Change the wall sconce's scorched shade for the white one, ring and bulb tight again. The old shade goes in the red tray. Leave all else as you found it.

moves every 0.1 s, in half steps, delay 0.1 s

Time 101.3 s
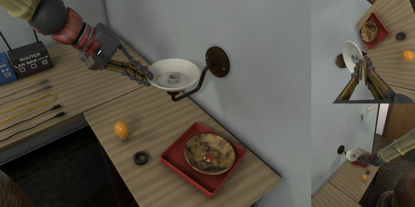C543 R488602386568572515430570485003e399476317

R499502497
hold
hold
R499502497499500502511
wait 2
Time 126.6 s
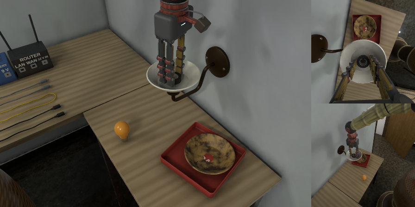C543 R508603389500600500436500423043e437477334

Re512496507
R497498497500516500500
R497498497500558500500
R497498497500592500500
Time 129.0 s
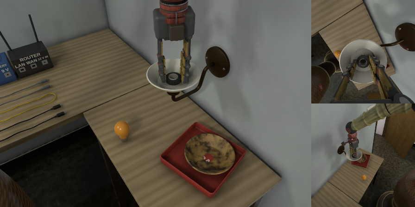C543 R508603389501600500600499502042e436477334

R496498498501550503500
hold
hold
R499496497500500500500
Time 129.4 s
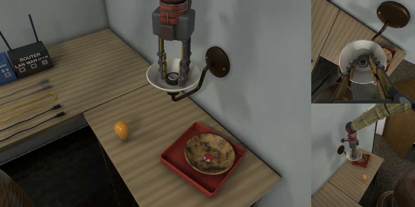C543 R508603389501600500592499461042e436477335

hold
hold
hold
R499496497500500500511
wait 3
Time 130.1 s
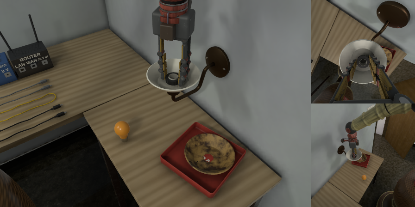C543 R508603389501600499592499461042e436477335

hold
hold
hold
R496496498502472501500
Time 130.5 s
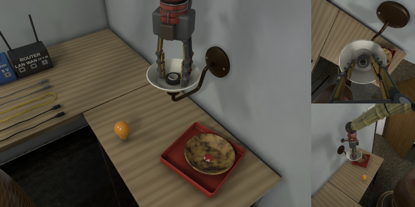C543 R508603389501600499592499461053e436477334

R496498498502428501500
R498498499502400501500
R498498499502390501500
R499496497500390500500
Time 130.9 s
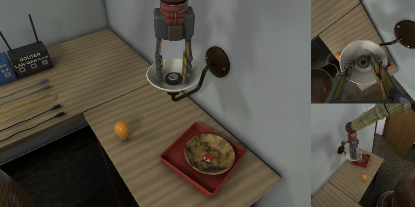C543 R508603389500600500599500516053e437477334

R500496496500390500500
R499494497502390501500
R499496497502390501500
R499496497503390499500
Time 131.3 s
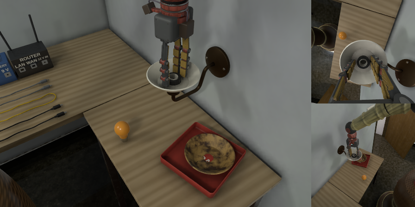C543 R508603389500600500555500584053e437477335

R497496497503390499500
R497496497500392500500
R499496497500392500500
R499498497502390501500
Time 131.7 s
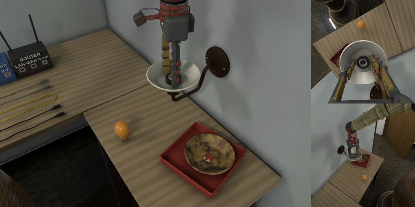C543 R508603389500600500475500597053e436477334

R499498497502390501500
R499496497503390499500
R499496497503390499500
R497496497501390498500
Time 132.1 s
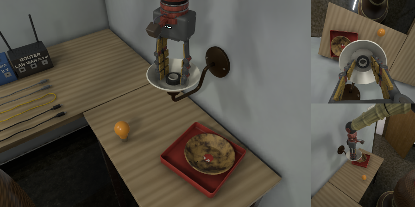C543 R508603389500600500412500547053e437477334

R497496497500392500500
R499496497500392500500
R499496497503390499500
R499496497503390499500
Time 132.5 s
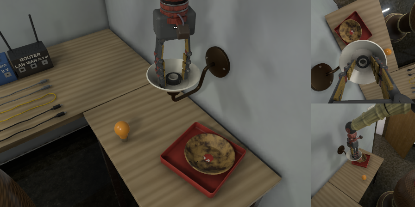C543 R508603389500600500410500457053e436478334

R497496497500392500500
R499496497500420500500
R498498499502462501500
hold
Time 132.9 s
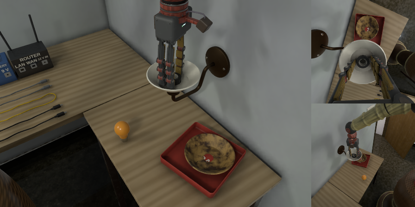C543 R508603389500600500447500415053e436478334

R499496497500500500482
hold
hold
R497496497
hold
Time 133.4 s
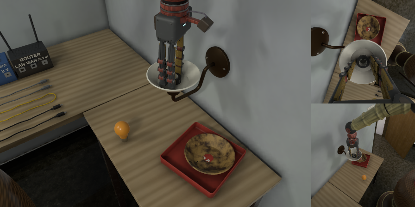C543 R508603389499600500448500415049e437478334

hold
hold
hold
hold
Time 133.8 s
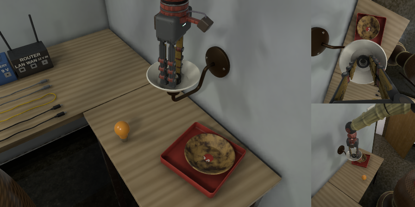C543 R508603389500600500448500415042e436478334

R497496497500528500500
R497496497500572500504
R497496497498600499500
R497496497498606499500
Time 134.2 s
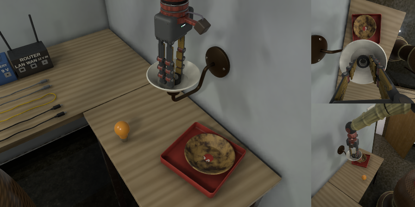C543 R508603389500600500428500430042e436478334

R497496497498606499500
R497496497500608500500
R495496496500608500500
R495496496499608502500
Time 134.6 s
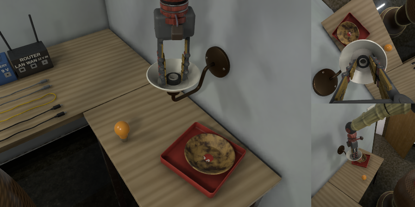C543 R508604390500600500400500503042e436478334

R495496496499608502500
R495496496499608502500
R495496496499608502500
R495496496499608502500
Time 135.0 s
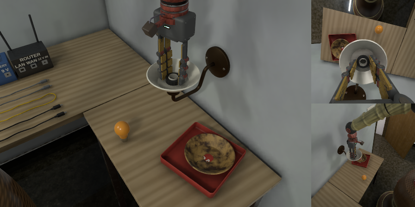C543 R508604389501600501441500580042e436478334

R494496498499608502500
R494496498499608502500
R494496498499608502500
R494496498499608502500
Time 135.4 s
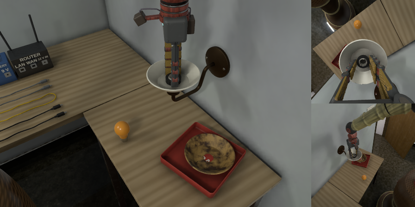C543 R508604389501600501507499600042e436478334

R494496498499608502500
R494496499498608504500
R496496500498608504500
R496496500499608502500
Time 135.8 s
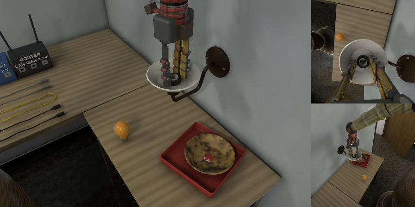C543 R508604389501600500577499564042e436478334

R496496500499608502500
R496496500499606502500
R496496500499580502500
R498496499499538502500
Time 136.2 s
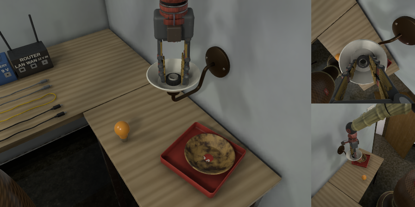C543 R508604389501600500599499489042e436478334

hold
R497496497502504501500
hold
R497496497502504501511
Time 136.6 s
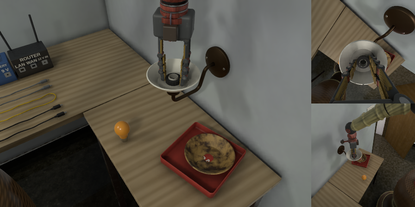C543 R508604389500600500597500475042e436478334

hold
hold
hold
hold
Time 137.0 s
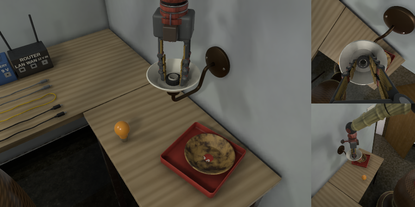C543 R508604389500600500597500474044e436478334

hold
R499498497500500500500
hold
hold
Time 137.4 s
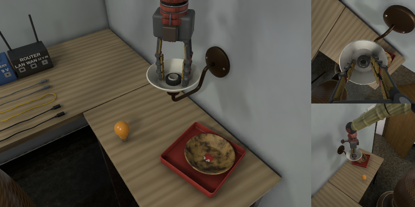C543 R508604389500600500596500473053e436478334

R498496499500500500482
hold
R499496497
hold
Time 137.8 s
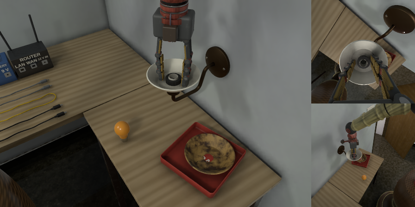C543 R508604389500600500596500473053e436478334

hold
hold
hold
hold
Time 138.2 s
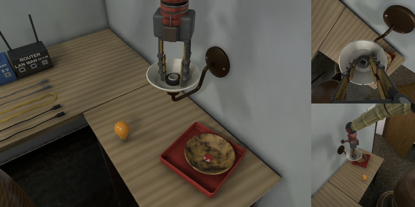C543 R508604389500600500596500473043e437478334

hold
hold
hold
R496496498500524500500
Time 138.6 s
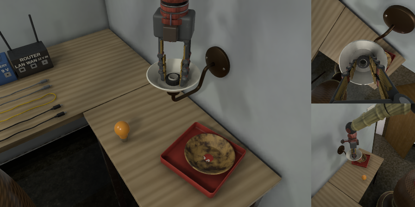C543 R508604389500600500596500473042e436478334

R496496498500564500500
R497496497500566500500
R497496497500536500500
hold
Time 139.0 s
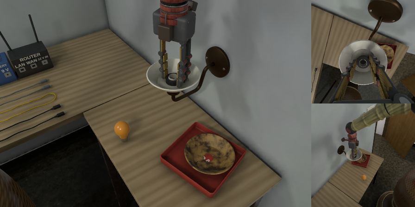C543 R508604389500600500583500444043e436478334

R496496498
R496496498499504502511
hold
hold
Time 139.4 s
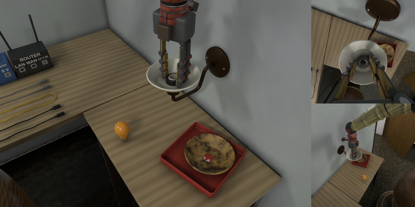C543 R508604389500600500581500442042e436478334

hold
hold
hold
hold
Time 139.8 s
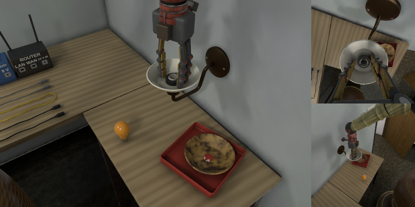C543 R508604389500600500581500441053e436478335

hold
hold
R497474497
R493452495501496498515
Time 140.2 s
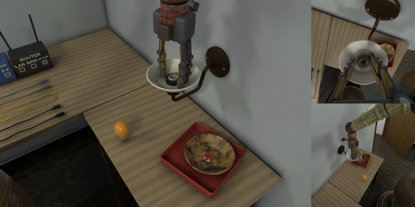C543 R508604389499600500581500441053e437478335

R473446493501486498500
R446456488500476500500
R434470487500468500500
R430484485500466500500
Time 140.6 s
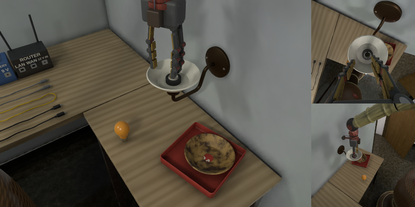C543 R500594388501600500588499452059e430472331

R430492485499464502500
R432492486499464502500
R434498487501466503500
R438504487501466503500
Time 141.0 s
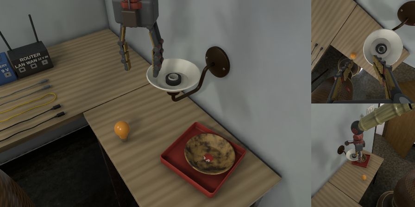C543 R484593385501600500598499480068e418466325

R446512488500464500500
R455522489500464500500
R461532490499466502500
R466538492499466502500
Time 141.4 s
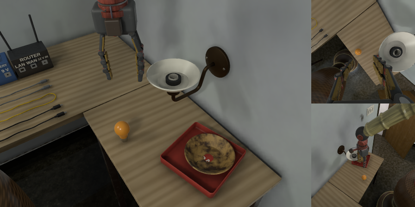C543 R474597384501600500600499504068e414464324

R473548493500466500500
R478556495502466501500
R483562495502466501500
R487566494500464500500
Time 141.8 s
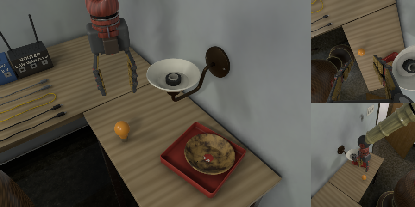C543 R469611383500600500594500533068e416468328

R488566497500464500500
R488570497501466498500
R491574496503474499500
R492574494502482501500
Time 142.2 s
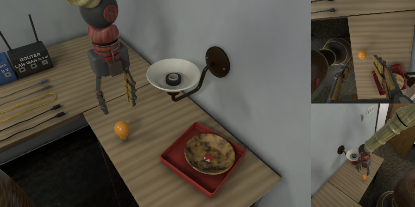C543 R467625383500600500584500554068e420473333

R497558497501490498500
R497538497501496498500
R497516497
hold
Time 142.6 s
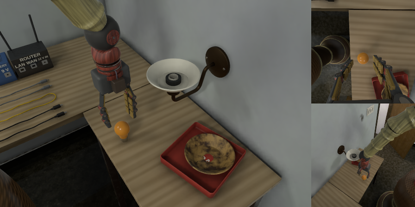C543 R466637383500600500580500560068e425479339

R499496497
hold
hold
R501514498
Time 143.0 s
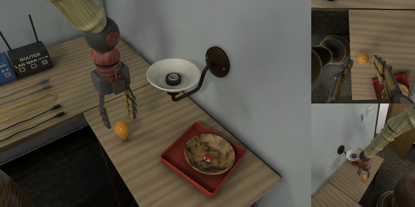C543 R466637383501600500580500559068e425480339

R501530498
R499542497
R501542498
R499536497
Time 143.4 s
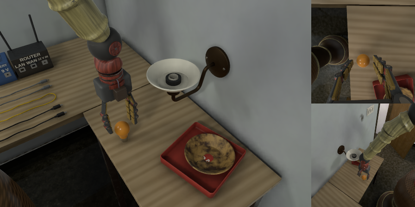C543 R467646383500600500580500559068e429485343

R498526495
R499512497
hold
hold
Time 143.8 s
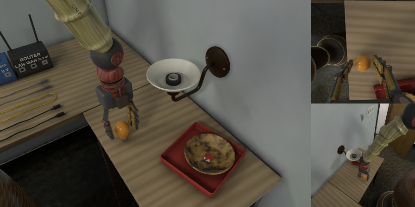C543 R466650382500600500580500559068e431488345

R499496497500500500472
hold
hold
hold
hold
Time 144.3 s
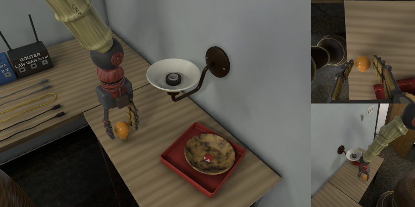C543 R466650382500600500580500559063e431488345

hold
hold
hold
hold
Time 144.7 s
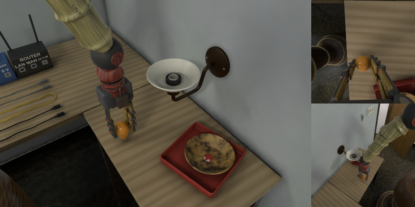C543 R466650382500600500580500559046e431488345

hold
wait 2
R499474497
R501448498
R507422499
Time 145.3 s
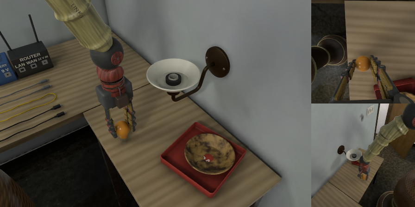C543 R466648382500600500580500559046e430487344

R512408498
R517398501500498500500
R519396502
R519396502
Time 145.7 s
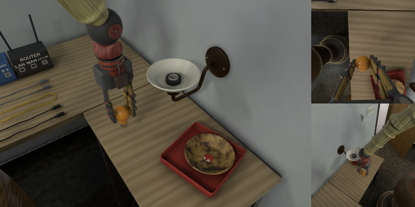C543 R470627383501600501580499560046e422474334

R517398501499498502500
R517396501
R521396502
R525398502
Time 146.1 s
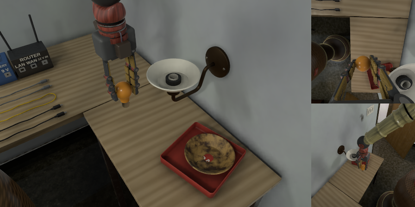C543 R473607383501600500580499561046e417468327

R533404503
R553418508500498500500
R571436511
R588462514500498500500
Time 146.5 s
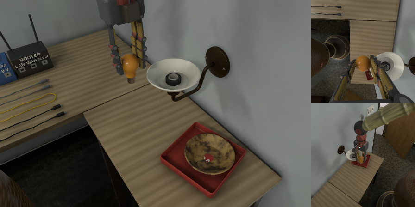C543 R482587385501600500579499561046e415464323

R596484515500498500500
R591502515
R580514512
R547524507
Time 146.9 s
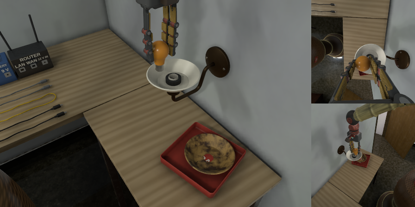C543 R504584389499600500579501562046e430471330

R515528500
R498518495
R495504496
hold
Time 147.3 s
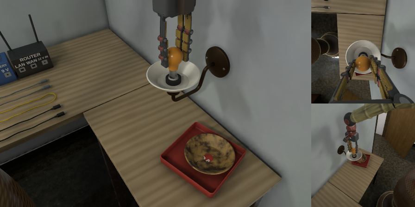C543 R508589389500600500579500562046e432473331

hold
hold
hold
Re512500512
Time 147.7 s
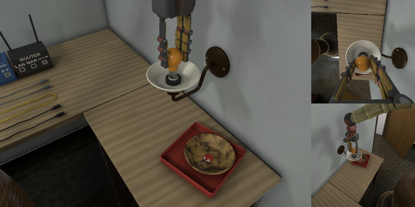C543 R508589389500600500579500562046e432473331

R499500497
R499506497
R499510497
R499508497
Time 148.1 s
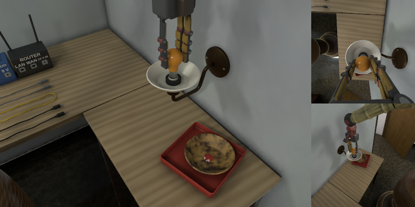C543 R508590389500600500579500562046e433473331

R497508497
R497506497
R499504497
R499504497
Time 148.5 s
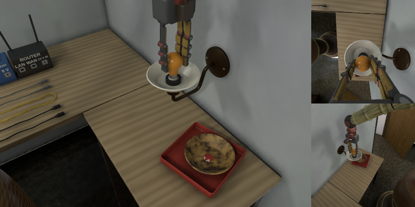C543 R508592389500600500579500562046e433474332

R499504497
R499502497
R499496497
hold
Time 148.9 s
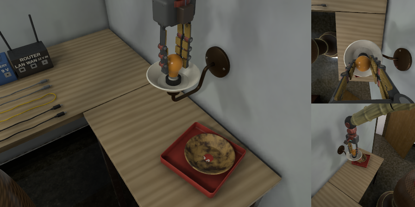C543 R508594389500600500579500562046e434474332

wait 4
R498498499
R498498499500502500500
R498500499500518500500
R498500499500536500500
R498500499500544500500
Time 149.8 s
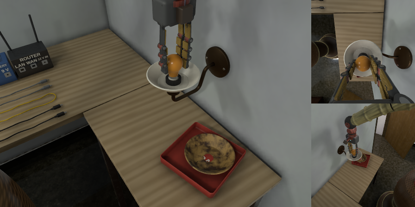C543 R508594389500600500584500554046e434475332

R498500499500546500500
R498500499500546500500
R498500499500548500500
R498500499500548500500
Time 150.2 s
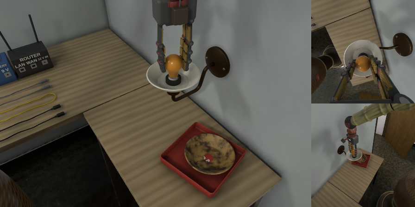C543 R508594389500600500597500524046e434475332

R498500499500544500500
R498500499500528500500
R498500499500512500500
hold
